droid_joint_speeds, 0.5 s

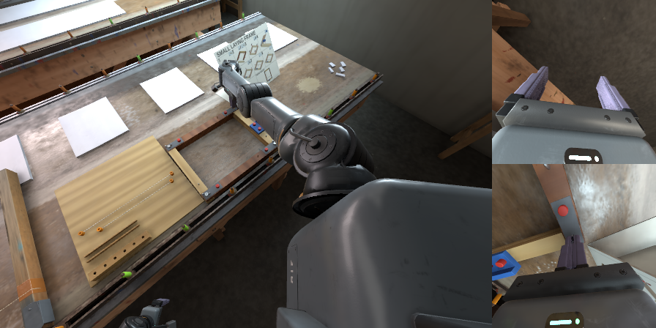R joints 45 50 44 15 27 -77 51, 330 -833 849, 0 0 -100, 64 -77 0, 3. L joints 9 -2 -15 77 -8 -86 22, 464 128 693, 0 0 -100, 0 100 0, 94. Torso joints 447. Base. Head -83 60. Camera 168 -66 1563, 6 -49 -87, -99 -12 0

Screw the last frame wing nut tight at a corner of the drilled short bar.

[-0.35, -0.10, 0.11, 0.43, -0.64, -0.24, -1.05, 0.62, 0.00, 0.00, 0.00, -0.01, 0.00, 0.00, 0.00, 0.00, 0.001, 0.000, 0.000, 0.000, 0.00, 0.00]
